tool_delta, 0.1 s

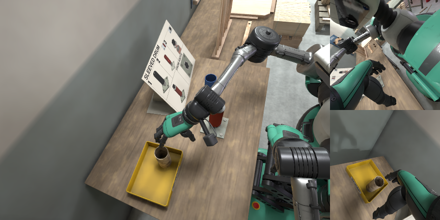R -42 582 258, -1 100 0, -100 -1 -10, 96, tips 15 -11 123, 21 103 125, 4 106 125, -13 105 122, -27 101 104. L 244 519 178, -1 100 0, -49 0 -87, 85, tips 15 3 124, 21 -97 125, 4 -97 125, -13 -97 122, -28 -98 106. Base. Camera 775, -12 82 56, 99 14 0

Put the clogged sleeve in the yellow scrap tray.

R499496498501500500500t500499500i500502500m500501501r500502499l499504498 L500501500500500500501t501500500i500500500m499500500r500500500l500500500 B500500500
